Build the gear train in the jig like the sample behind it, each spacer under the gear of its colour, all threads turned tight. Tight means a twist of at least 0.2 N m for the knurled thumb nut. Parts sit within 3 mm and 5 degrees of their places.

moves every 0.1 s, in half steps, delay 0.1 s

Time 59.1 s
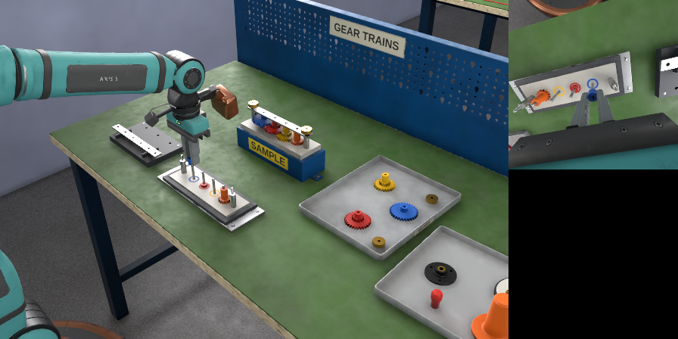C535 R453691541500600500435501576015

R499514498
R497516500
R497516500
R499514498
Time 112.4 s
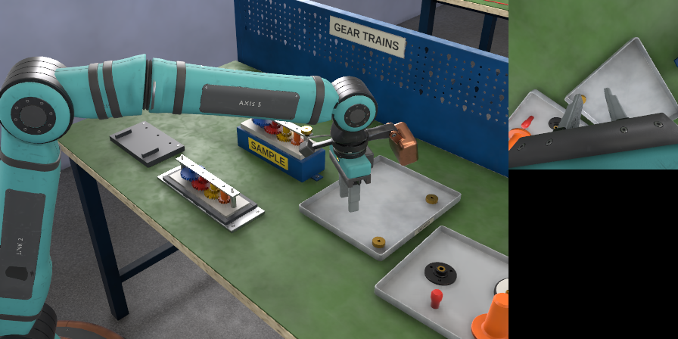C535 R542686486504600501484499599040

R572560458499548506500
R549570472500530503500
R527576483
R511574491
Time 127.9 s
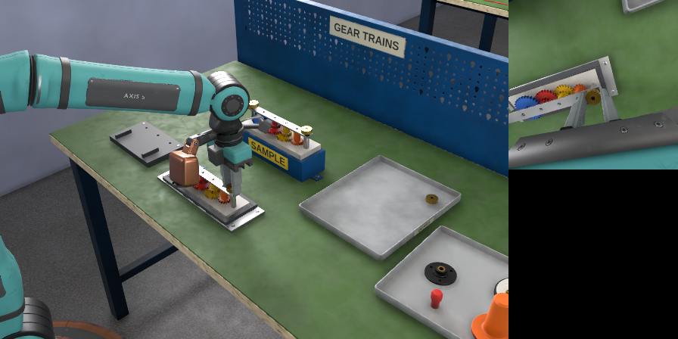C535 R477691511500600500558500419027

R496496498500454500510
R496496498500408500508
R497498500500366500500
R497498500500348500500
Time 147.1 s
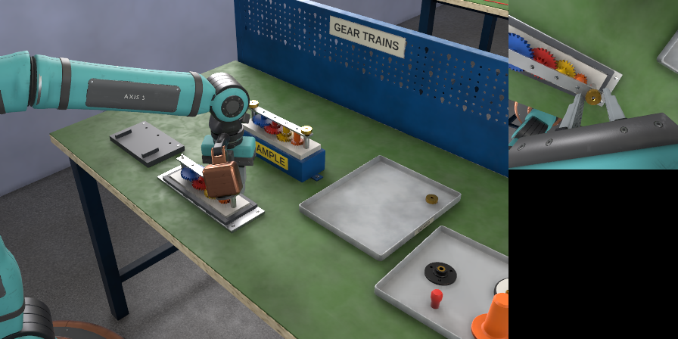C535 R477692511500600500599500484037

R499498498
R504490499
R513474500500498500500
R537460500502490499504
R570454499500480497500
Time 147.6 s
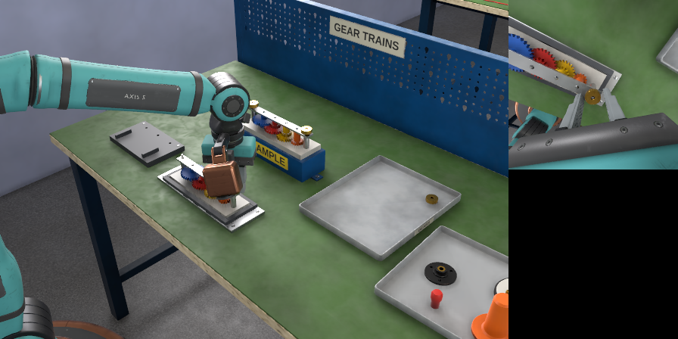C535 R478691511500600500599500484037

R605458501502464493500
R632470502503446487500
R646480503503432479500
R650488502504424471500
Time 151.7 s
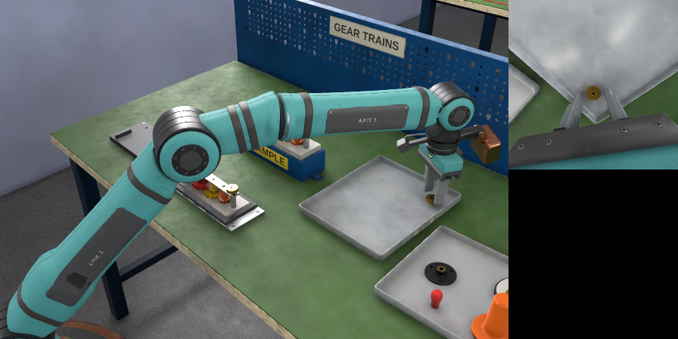C535 R593705514500600500478500597041

hold
hold
hold
R497496500500500500460
hold
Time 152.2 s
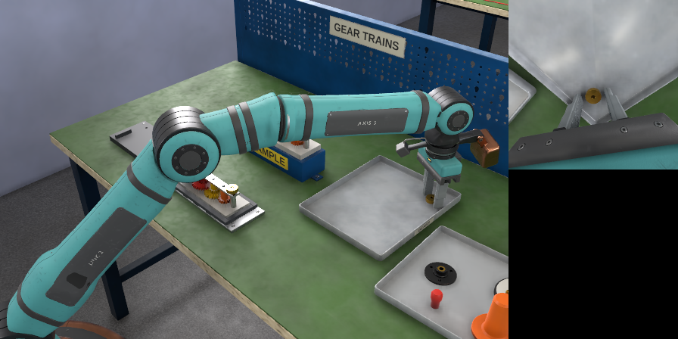C535 R593707514500600500478500597041

hold
hold
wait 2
R499470498
R496444498
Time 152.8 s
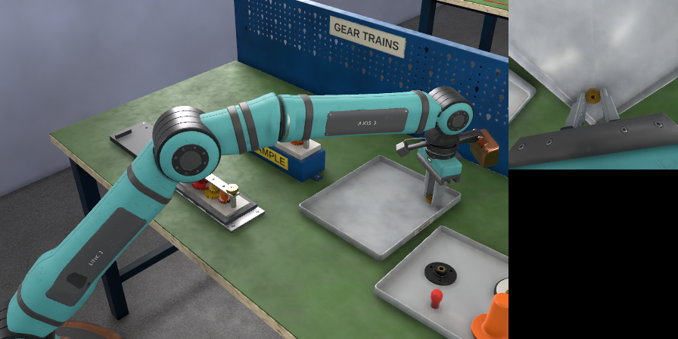C535 R593707514500600500478500597026

R483412501502496499500
R465394505502490499500
R441392513500482497500
R414404519501472494500
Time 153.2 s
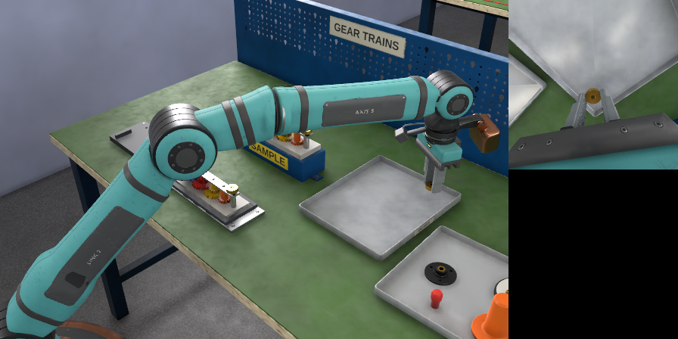C535 R591695514500600500475500597026

R388426525501460492500
R368446532503450485500
R353466536505444481500
R347480539505440475500
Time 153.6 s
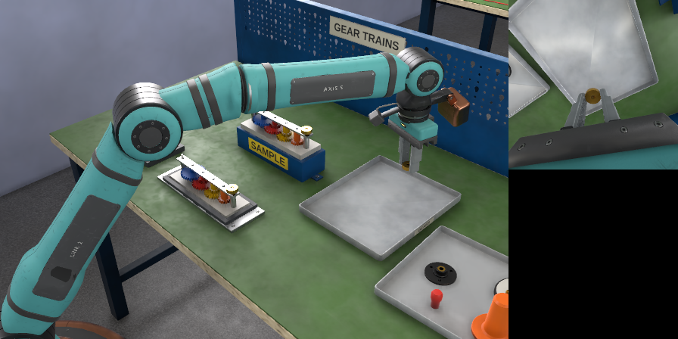C535 R575684518505600501456501590026

R345490538505440472500
R346494540504440471500
R345494538504440473500
R343496540502440475500
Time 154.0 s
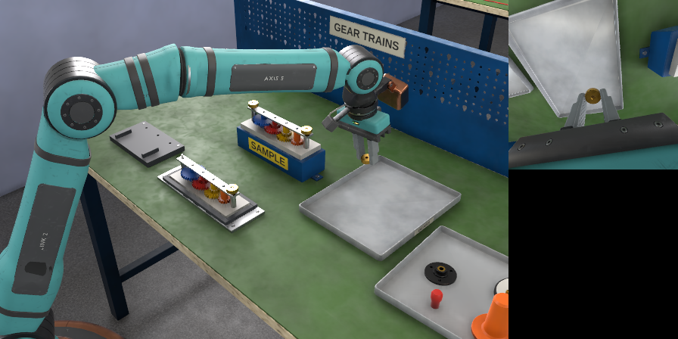C535 R553683524518598507431507572026

R342496538499440480500
R340496540497440484500
R339496538492440491500
R338498536490440498500
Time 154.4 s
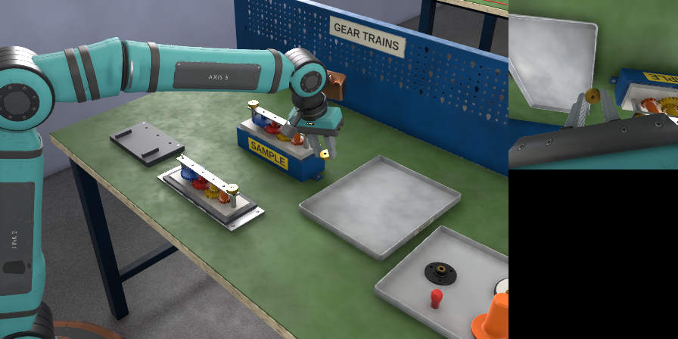C535 R529683530525596513414516548026

R336498535485440504500
R335498536482440513500
R334498535480440517500
R334498535477440519500
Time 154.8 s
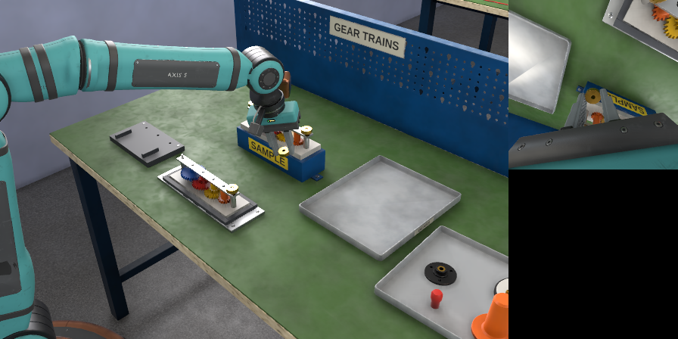C535 R505683535520597513403518517026

R332498533478440521500
R334496532478440521500
R334496532480440519500
R337498532483442517500
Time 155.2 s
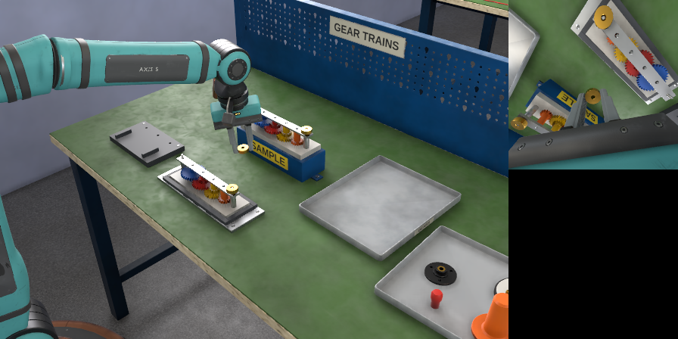C535 R481683541508599506402509485026

R338500534487450513500
R345502533492460509500
R364504530497472505500
R387508524498482504500
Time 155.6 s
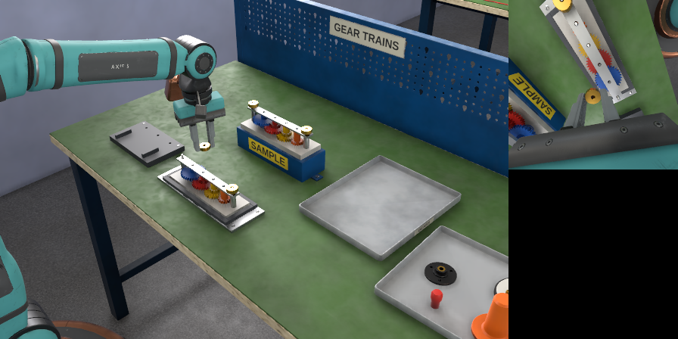C535 R457684545501600500409501460026

R422514518
R452518511
R478516505
R490512501
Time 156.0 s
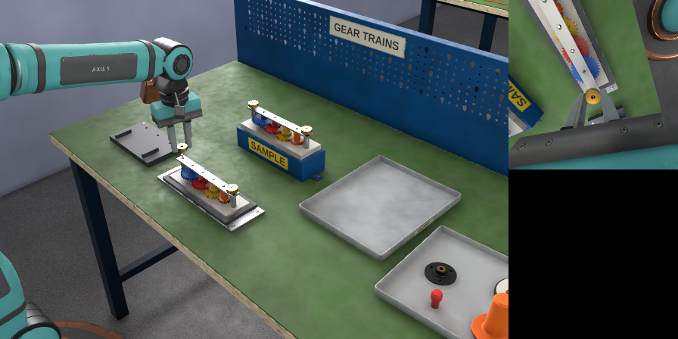C535 R445686548500600500411500454026

hold
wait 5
R500500500
hold
hold
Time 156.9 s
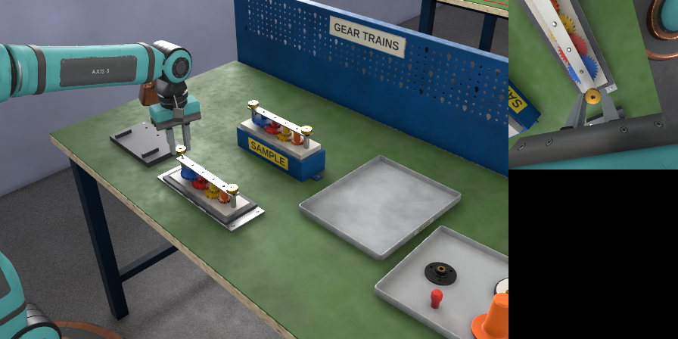C535 R445688548500600500411500455026

R499498498
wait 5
R499498498
R502500499
R502504499
R500508500
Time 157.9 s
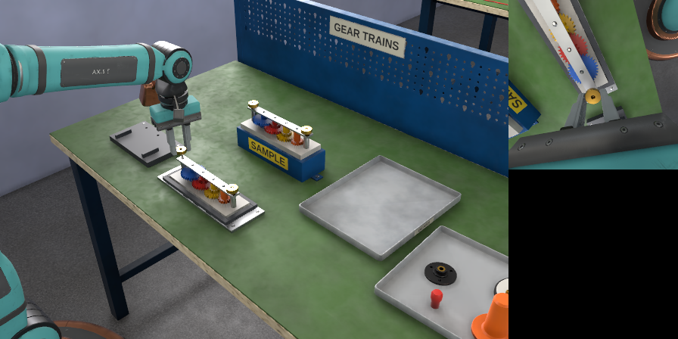C535 R445688548500600500411500455026

R500510500
R500510500
R499510498
R499512498
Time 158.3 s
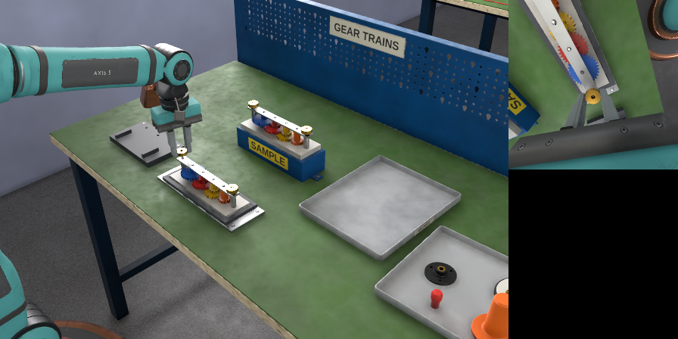C535 R445689549500600500411500455026

R499510498
hold
hold
hold
R499500498500546500500
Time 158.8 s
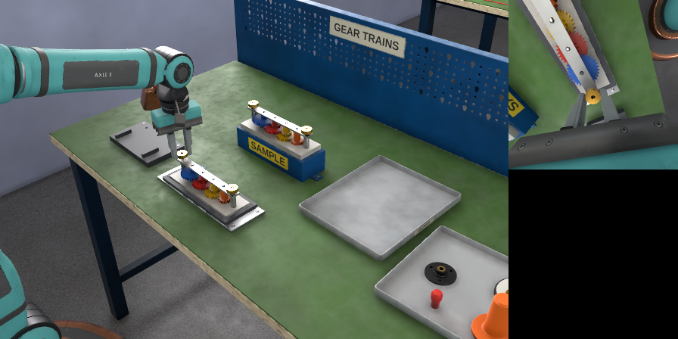C535 R445691549500600500411500455026

R500500497500592500500
R502500499500634500500
R502500499500654500500
R502500499500660500500
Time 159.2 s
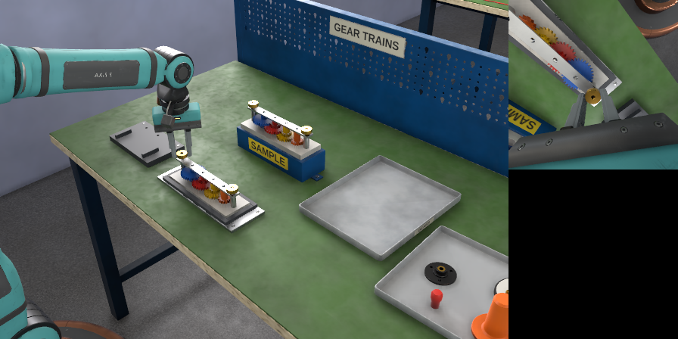C535 R445691549500600500400500496026

R500500497500662500500
R500500497500662500500
R500500497500664500500
R500500497500664500500
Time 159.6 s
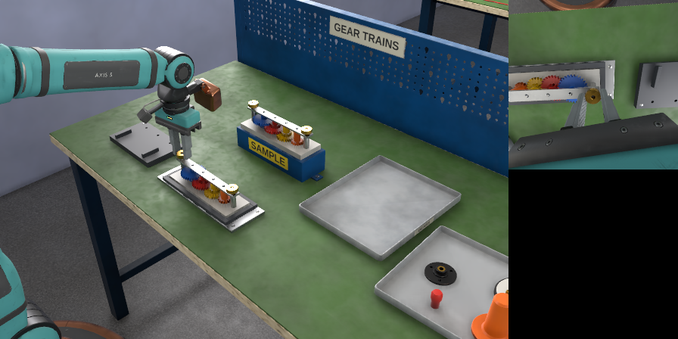C535 R446691549500600500429500571026

R499500496500664500500
R499500496500664500500
R499500496500664500500
R499500496500664500500
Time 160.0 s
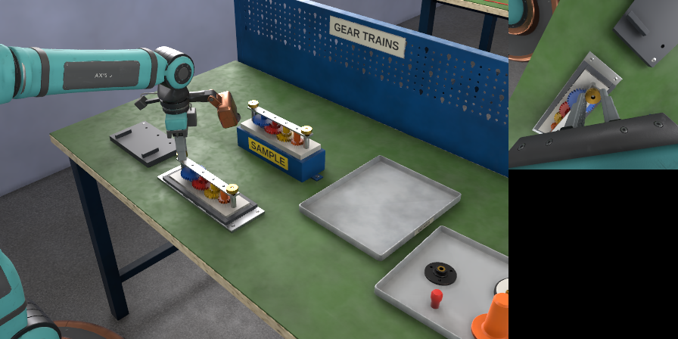C535 R446691548500600500505500600026

R499500496500662500500
R497500497500662500500
R497500497500662500500
R497500497500664500500
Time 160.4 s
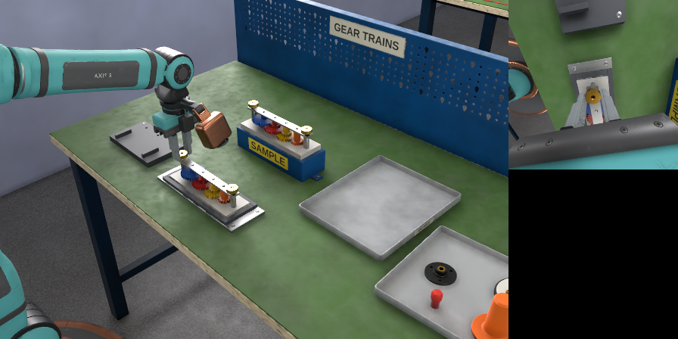C535 R446691548500600500577500563026

R497500497500664500500
R497500497500664500500
R497500497500656500500
R499500498500616500500
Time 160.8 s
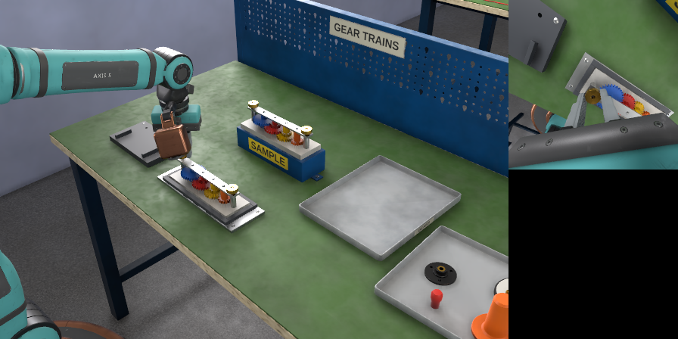C535 R445691548500600500599500485026

R499500498500572500500
hold
hold
hold
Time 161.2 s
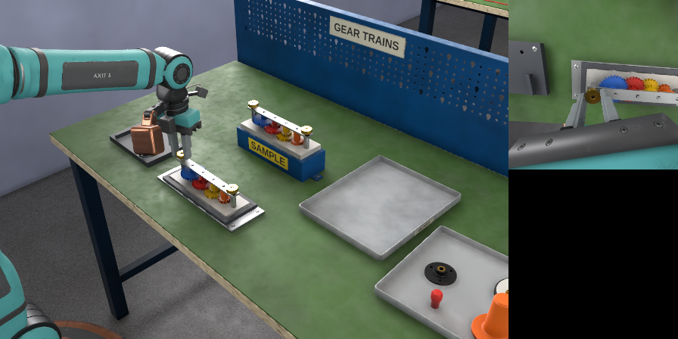C535 R445691548500600500585500447026

hold
hold
R499498498
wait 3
R499498498500456500510
R499500498500412500509
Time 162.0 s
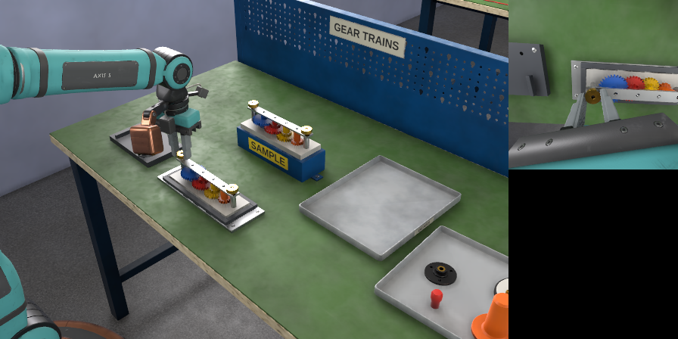C535 R445691548500600500584500446028

R499500498500370500500
R499500498500350500500
R499498498500342500500
R499498498500338500500
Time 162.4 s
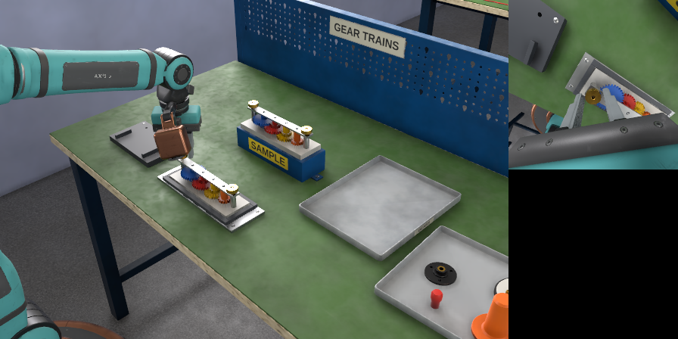C535 R445691548500600500600500505035

R499498498500338500500
R499498498502338499500
R499498498502338499500
R499496498502338499500
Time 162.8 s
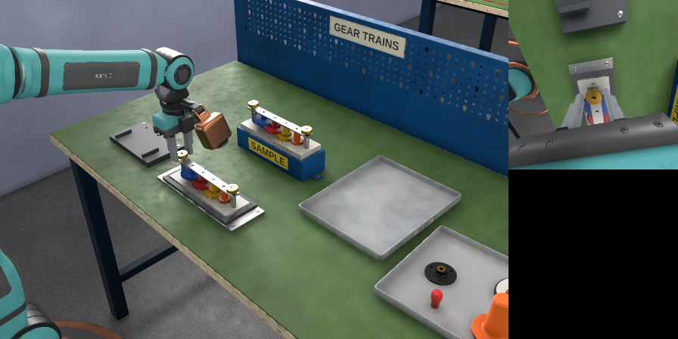C535 R445692548500600500563500578035

R500496500502338499500
R500496500502338499500
R500498500500338500500
R499498498500338500500
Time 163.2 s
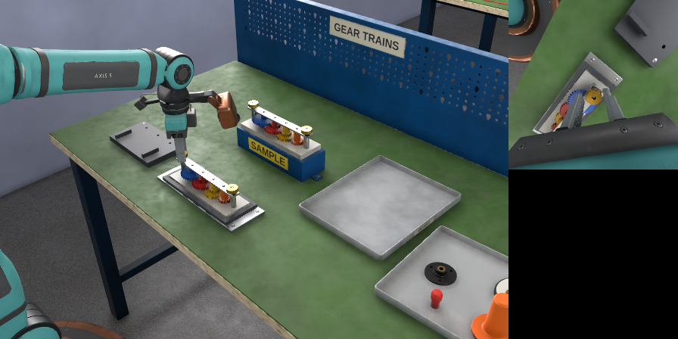C535 R445691548500600500484500599035

R497498500500338500500
R497498500502338499500
R499498498502338499500
R499498498502338499500
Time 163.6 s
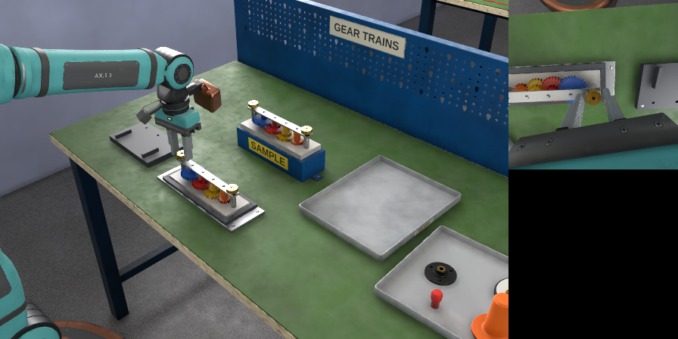C535 R445691548500600500416500555035

R499498498500338500500
R499498498500338500500
R499498498500338500500
R499498498500338500500
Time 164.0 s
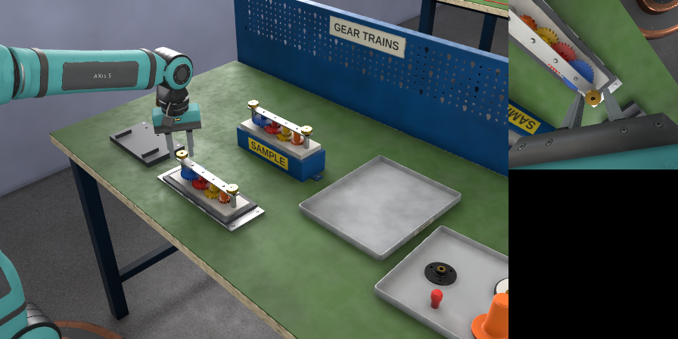C535 R445691548500600500403501474035

R499496498500338500500
R500496500500338500500
R500496500500338500500
R500498500499338498500
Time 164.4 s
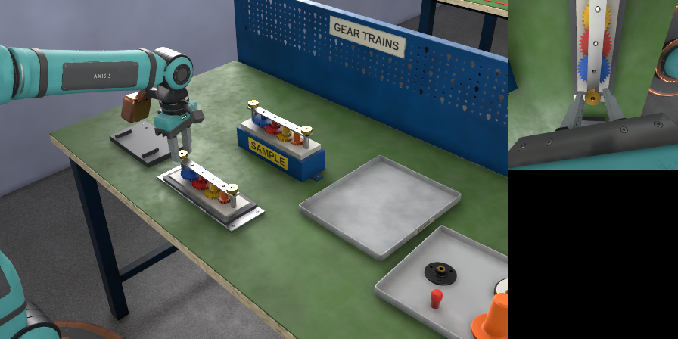C535 R445691548500600501454501411035

R499498498499338498500
R499498498499348498500
R499498498498422501500
R499498498498514501465
